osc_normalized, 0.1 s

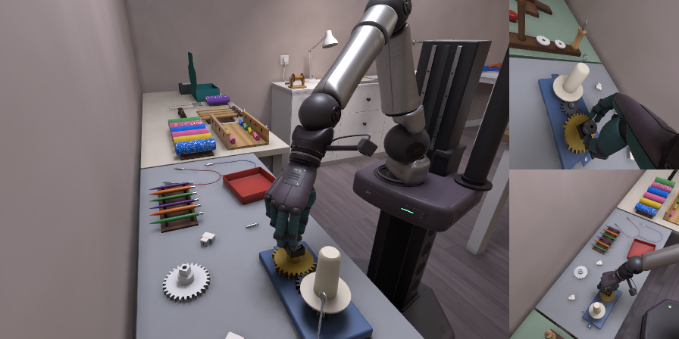R 544 57 86, -2 0 -100, 94 34 -2, 32, tips 15 23 124, 23 70 126, 6 70 125, -10 40 66, -22 39 59. Camera 858 360 435, -53 -73 -43, -81 59 -1

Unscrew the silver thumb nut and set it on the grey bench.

[0.000, 0.000, 0.000, -0.004, -0.005, -0.178, 0.33, 0.000, 0.000, 0.000, 0.000, 0.000, 0.000, 0.000, 0.000, 0.000, 0.000, 0.000, 0.000, 0.000, 0.000, 0.000]
